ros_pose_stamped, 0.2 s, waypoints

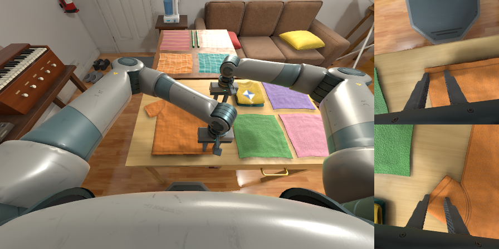R 602 -180 774, 0 -1 -100, 0 100 -1, 36. L 345 -105 774, 1 0 -100, 0 100 0, 36. Base. Head 0 57. Camera 124 -1 1338, 54 0 -84, 0 -100 0
right_pose: {position: {x: 0.6024, y: -0.1795, z: 0.7744}, orientation: {x: 0.000, y: -1.000, z: 0.003, w: 0.001}}
right_gripper: {position: 0.0360}
left_pose: {position: {x: 0.3450, y: -0.1052, z: 0.7741}, orientation: {x: 0.001, y: 1.000, z: 0.002, w: 0.003}}
left_gripper: {position: 0.0360}
base: {forward: 0.0000, left: 0.0000, turn_left: 0.000}
head: {pan: 0.001, tilt: 1.001}

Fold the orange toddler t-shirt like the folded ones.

right_pose: {position: {x: 0.6024, y: -0.1790, z: 0.7709}, orientation: {x: 0.000, y: -1.000, z: 0.001, w: 0.002}}
left_pose: {position: {x: 0.3449, y: -0.1050, z: 0.7717}, orientation: {x: 0.000, y: 1.000, z: 0.002, w: 0.002}}
base: {forward: -0.0001, left: -0.0002, turn_left: 0.000}
head: {pan: 0.001, tilt: 0.998}
